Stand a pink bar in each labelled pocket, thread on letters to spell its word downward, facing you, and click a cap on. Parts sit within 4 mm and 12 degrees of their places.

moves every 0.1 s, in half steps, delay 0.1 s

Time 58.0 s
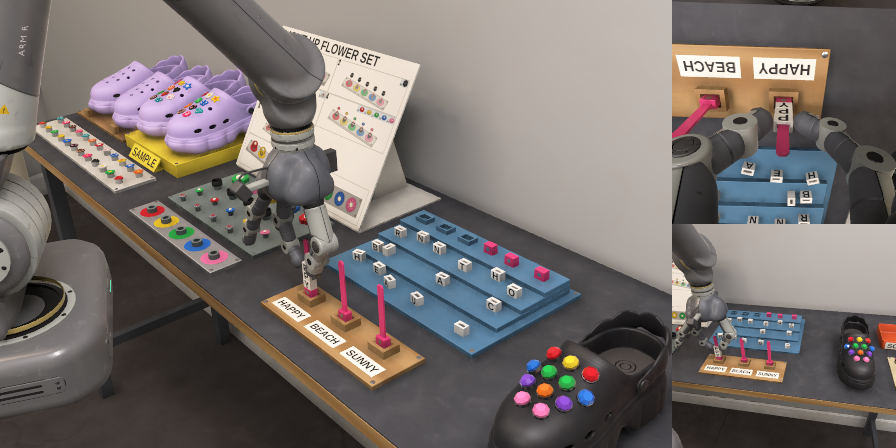C528 R475649511500600499443501582020t500477676i530610668m500520678r470614666e419512466

Rt500499500i500509494r500507494
R500498500i500510492r500508493
R500482500i500508493r500507494
R500462500i500506495r500505496
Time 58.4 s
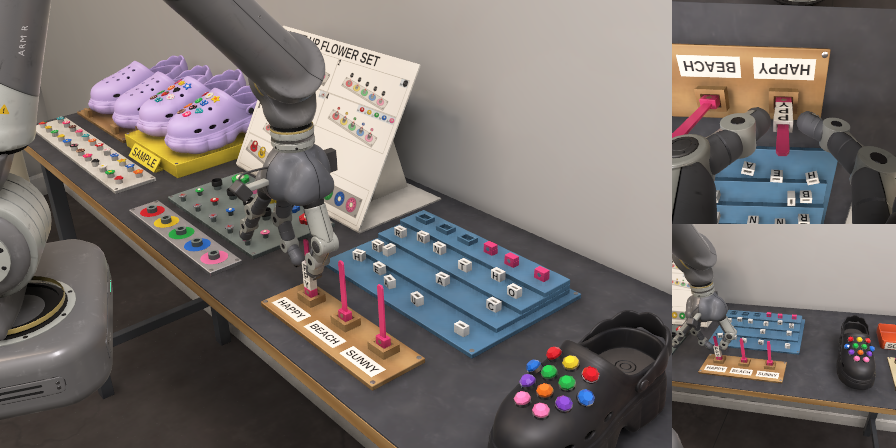C528 R475648511500600499443501582023t500476676i530619661m500522678r470620660e419512466

R502434498
R508418496500498500500r500501499
R533432484
R564460470
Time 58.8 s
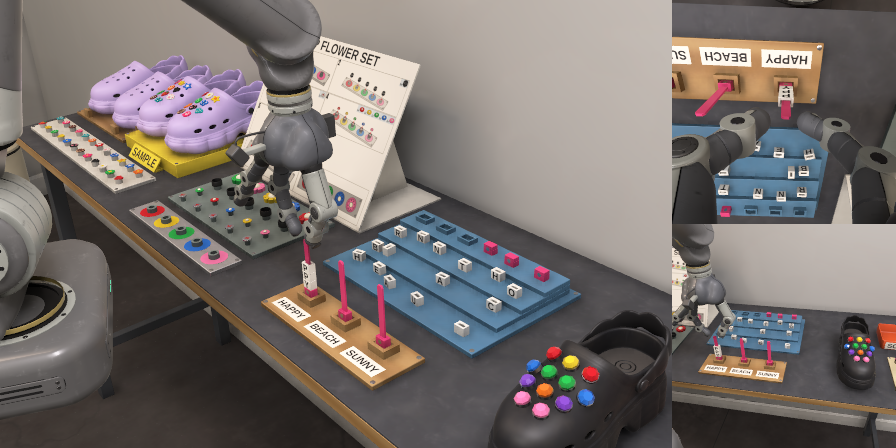C528 R476633510500600500442501581023t500476676i530624657m500522678r470624657e410509464

R584496461500498502500
R590518457
R590526457500498500500
R590528457
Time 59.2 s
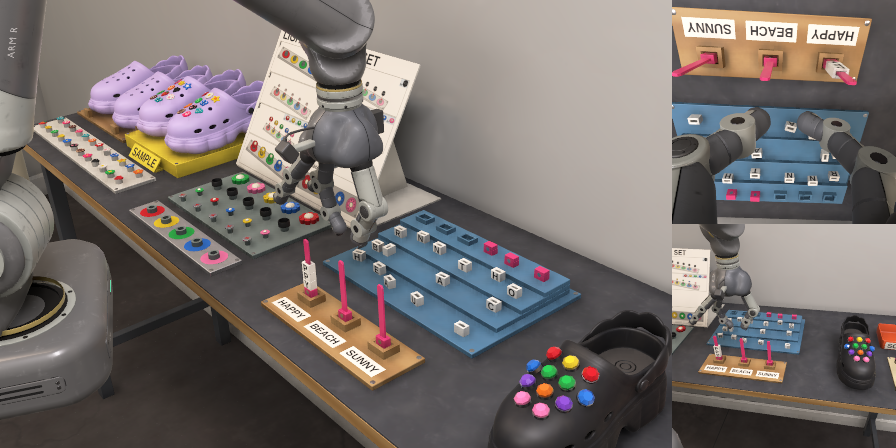C528 R494633502499600500441500581023t500476676i530624657m500522678r470624657e418511463

R590528457500498498500
R590526457
R590528459500498498500
R586534459
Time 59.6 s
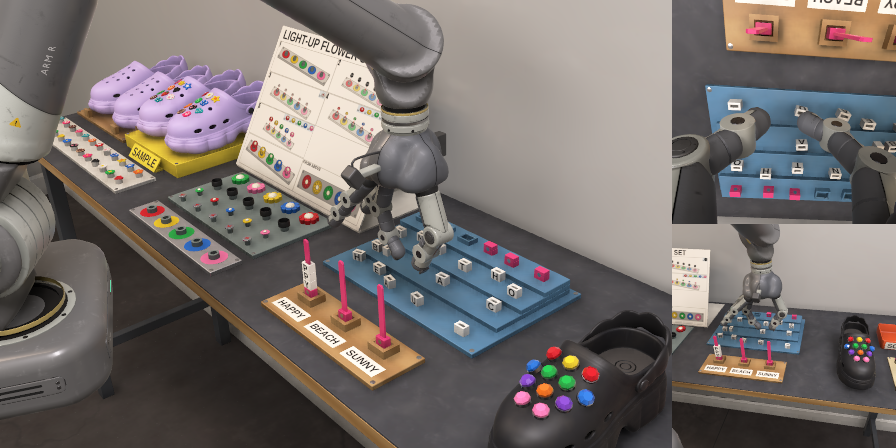C528 R514639492499600500440500580023t500476676i530624657m500522678r470624657e435518461

R574548464
R556562473
R531560484
R512544495
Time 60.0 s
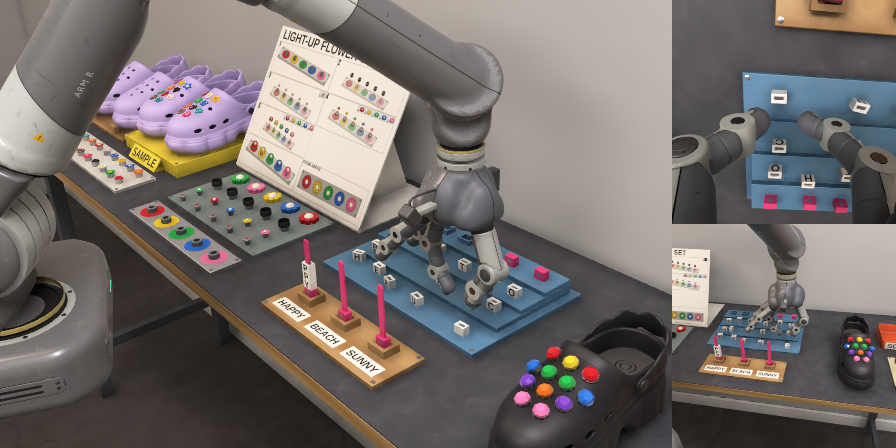C528 R529650485499600500439499579023t500476676i530624657m500522678r470624657e449527459

R500522500
hold
hold
hold
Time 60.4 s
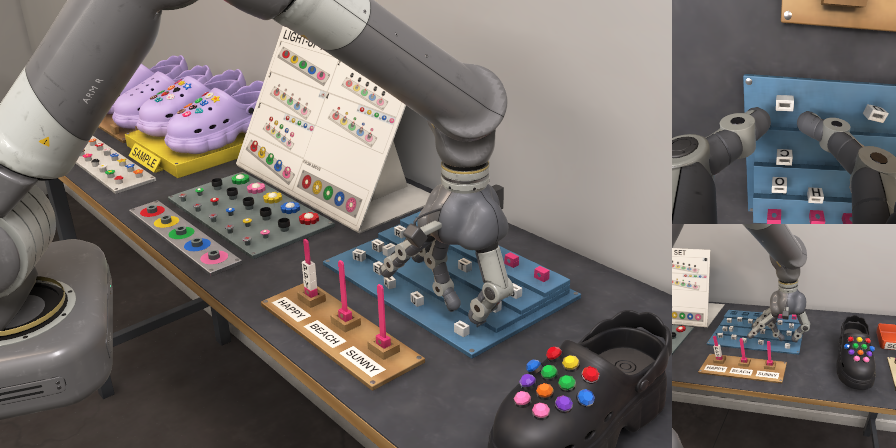C528 R529655485500600500439500579023t500476676i530624657m500522678r470624657e453530458

R500500502502498500500
hold
R500506498500500500500
R500512500
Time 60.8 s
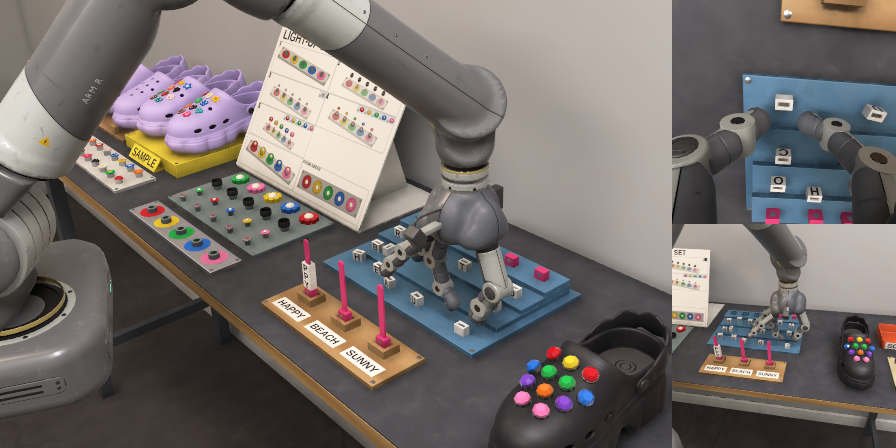C528 R529655485500600500439499579023t500476676i530624657m500522678r470624657e453530458

R500522500
R500528500
R500524500500502500500
R500516500
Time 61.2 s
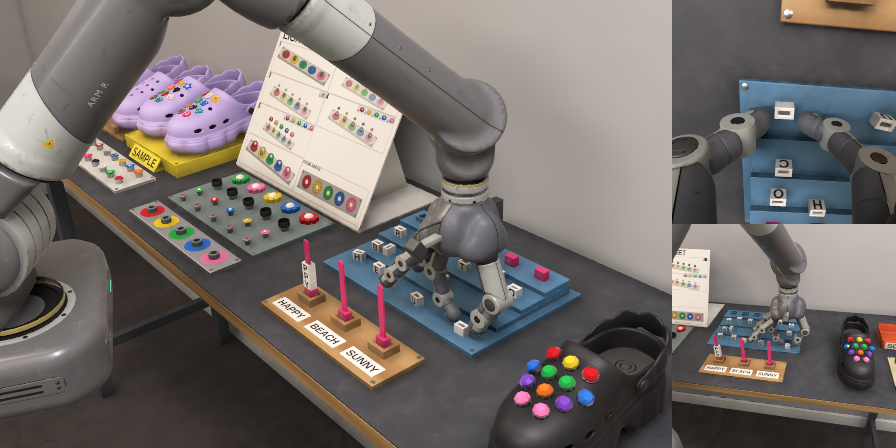C528 R529660485499600500439500579023t500476676i530624657m500522678r470624657e455531458

hold
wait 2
Rt500504500m500495500
hold
Rt500504500m500495500
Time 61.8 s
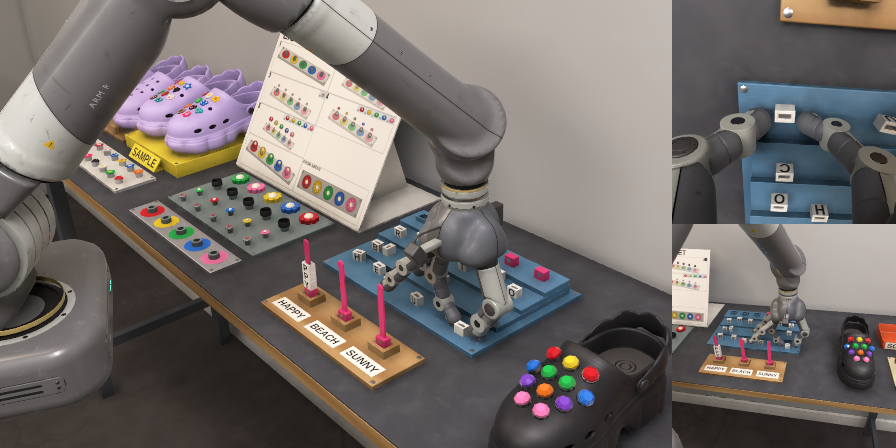C528 R530661485500600500439500580022t500476676i530624657m500521678r470624657e456532459

Rt500504500m500496500
Rt500502500i500499501m500497499r500499501
Rt500502499i500494505m500496498r500494505
R500494500500502500500t500503499i500493506m500494498r500493506
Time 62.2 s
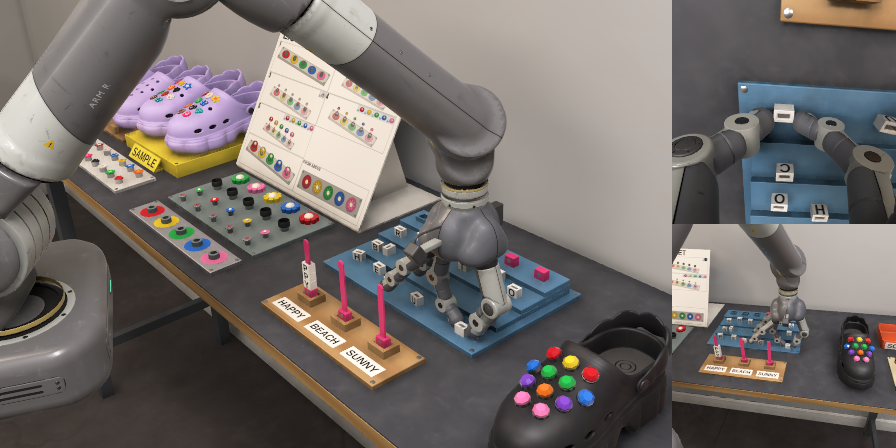C528 R530661485500600500439500580016t500479676i530624657m500518678r470624657e455532459

R500476500500508500500i500493506r500492506
R500456500500528500500i500494505m500495499r500493505
R498442500500556500500i500496503r500494504
R500442500500576500500i500499501r500496503
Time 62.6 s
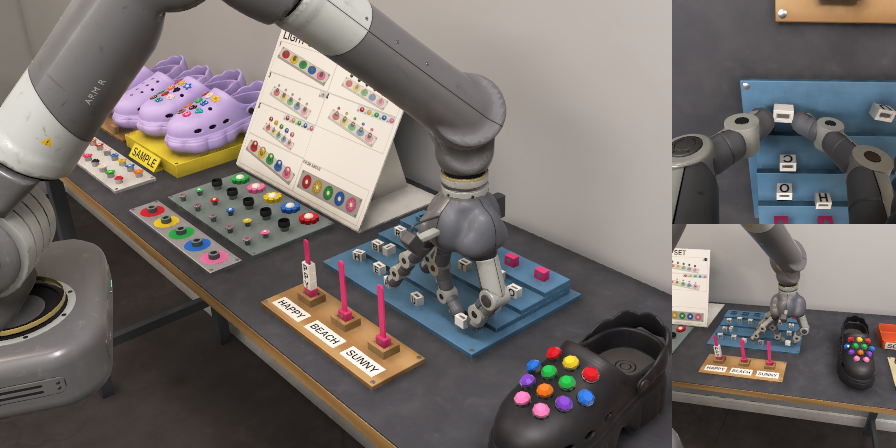C528 R530656485500600500448500585015t500479676i530616664m500517678r470615664e453530459

R500446500500580500500
R498454498500580502500
R496458498500580502500i500501499r500499501
R494460498500580500500
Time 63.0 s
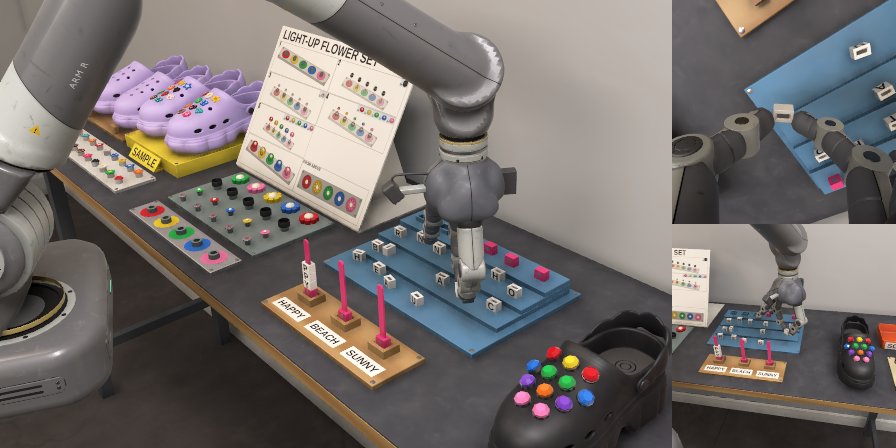C528 R529644485500600500504500600015t500479676i530615665m500517678r470612667e447525463

R490462497500578500500
R484466497500578500500
R482468495500578502500
R478472493500578502500
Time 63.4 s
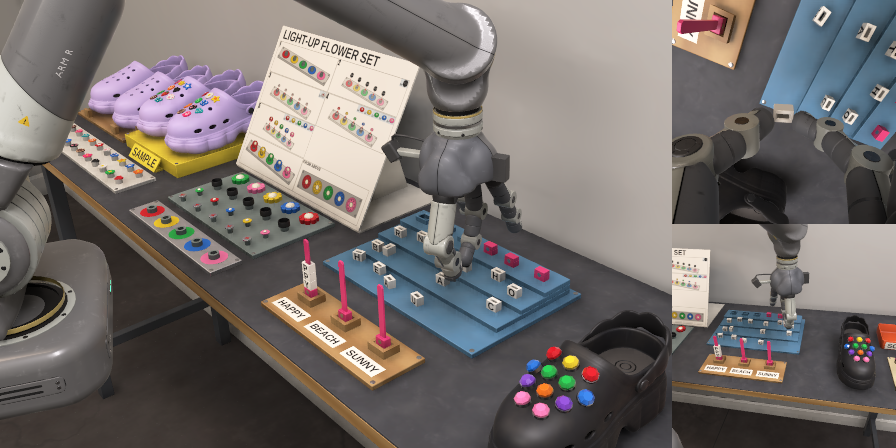C528 R527636484501600500561499579015t500479676i530613667m500517678r470611668e441521466

R473476492500578500500
R469480490500580500500
R467482490500580502500
R465486490500578502500
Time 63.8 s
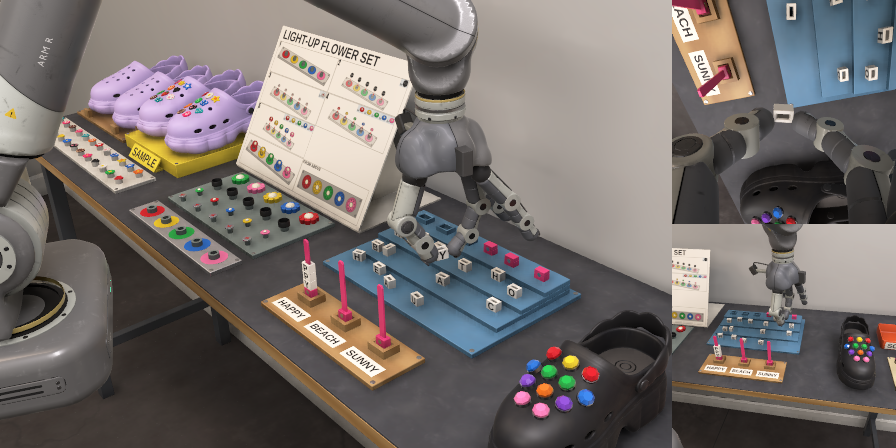C528 R521630483501600500595499530015t500479676i530613667m500517678r470611668e434518467

R463490490498578502500
R459492488498578500500
R457492487500578500500
R453494485500580500500
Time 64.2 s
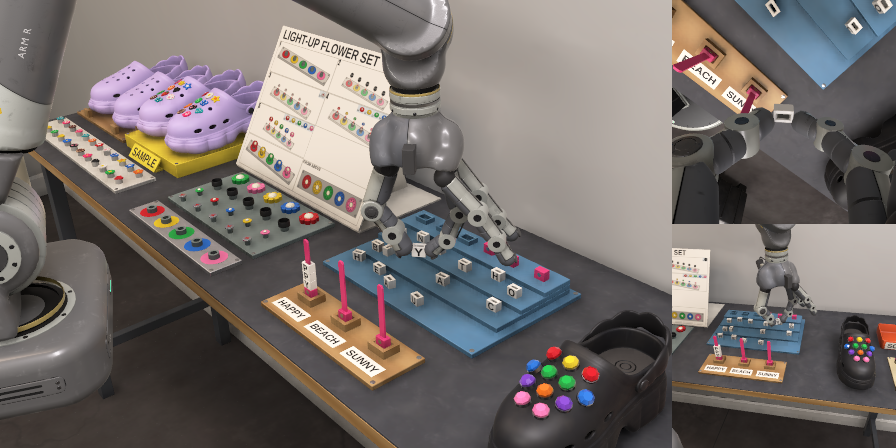C528 R512628480500600500593500464015t500479676i530613667m500517678r470611668e423513467

R447494483500580500500
R453504487500564502500
R467522490500538502500
R486526497500516500500
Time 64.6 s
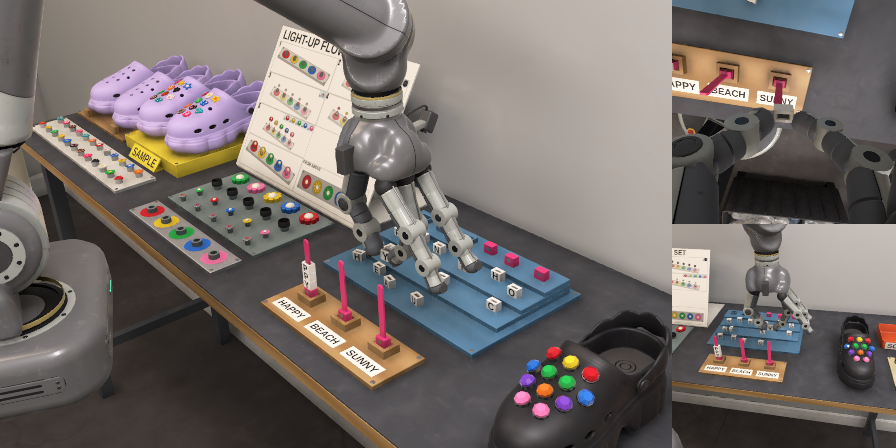C528 R502627477500600500565500424015t500479676i530613667m500517678r470611668e416511466

R494514498500506500500
hold
hold
R502500500
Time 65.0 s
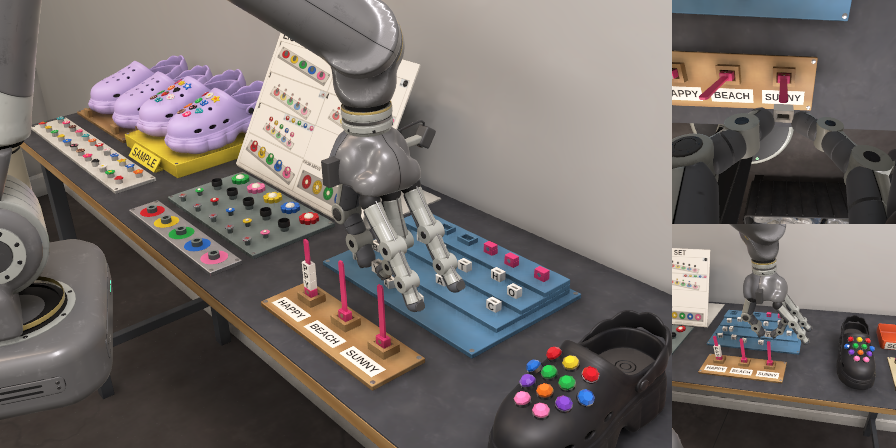C528 R500631476500600500558500419015t500479676i530613667m500517678r470611668e416511466

hold
R500502500
R500510502498498500500
R498518502498496500500
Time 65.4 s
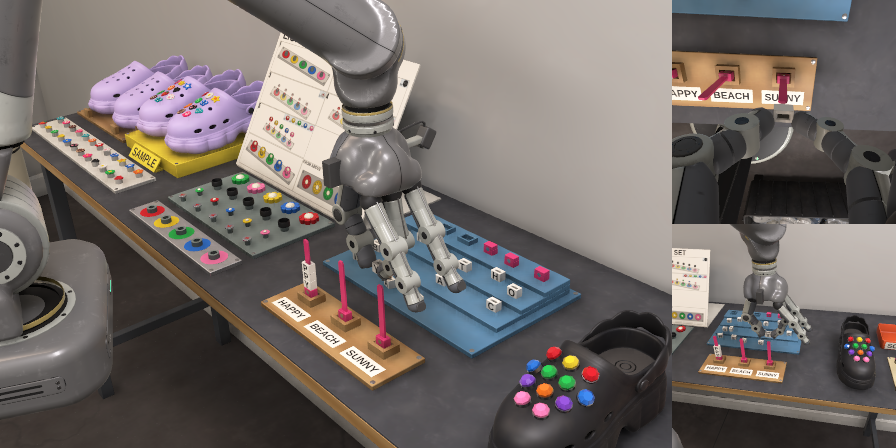C528 R501631476500600500559500419015t500479676i530613667m500517678r470611668e416511466

R500520502
R500518500
R500516498
R500518500
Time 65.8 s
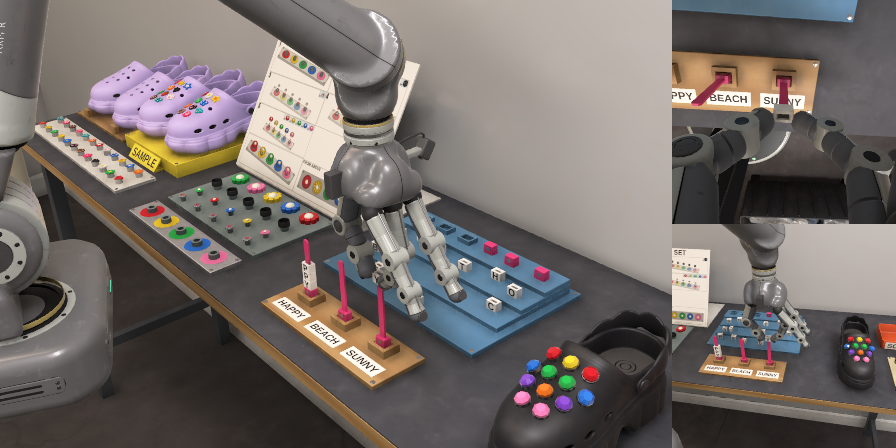C528 R500635476500600499560500420015t500479676i530613667m500517678r470611668e418512467

R500530500
R500544500
R500552500
R498552500
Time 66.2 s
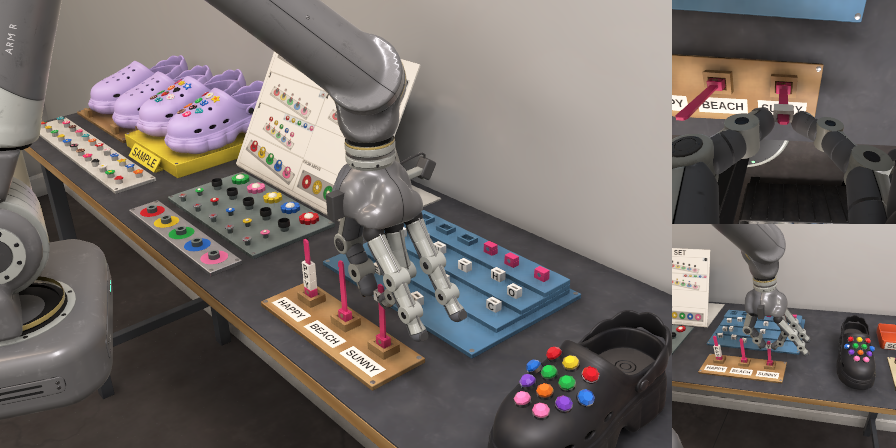C528 R501643476500600499560500420015t500479676i530613667m500517678r470611668e422513468

R498552500
R500548500
R500534500
R500518500
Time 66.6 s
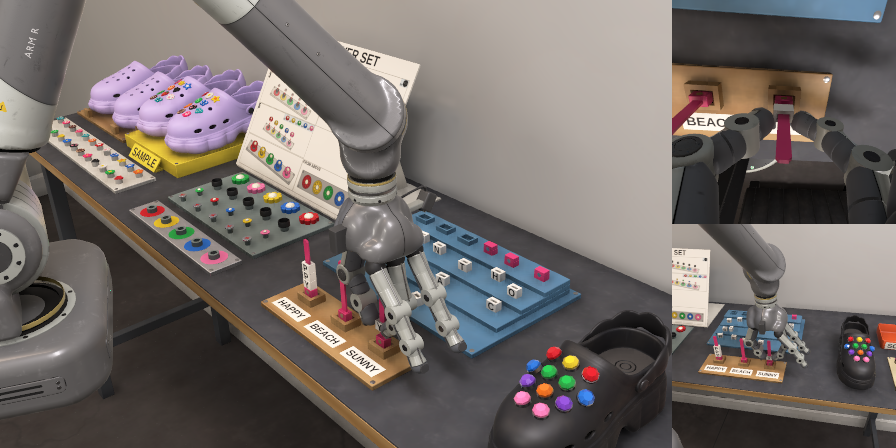C528 R500654476500600499560500420015t500479676i530613667m500517678r470611668e429516471

R500506500
hold
R500500500
hold
Ri500503498m500497499
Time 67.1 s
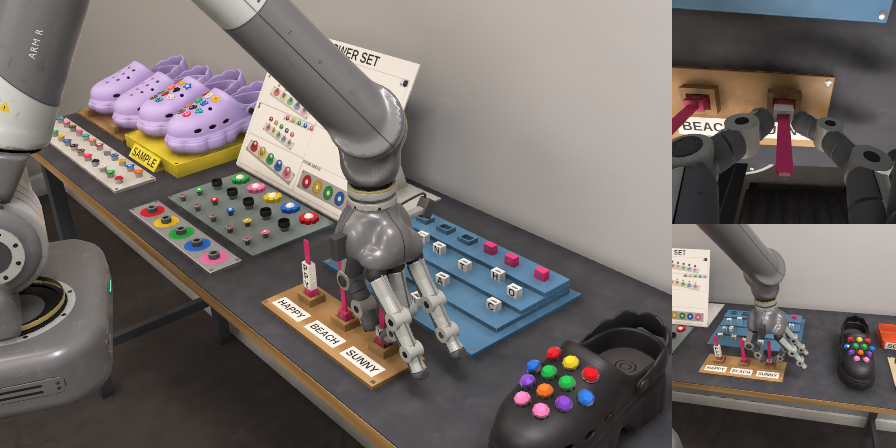C528 R500655476500600499560500420015t500479676i530613667m500517678r470611668e430517471

Rt500501500i500501499m500499500
Rt500499500i500499500m500501500
Rt500498500i500499501m500502500
Rt500496500i500498502m500503500
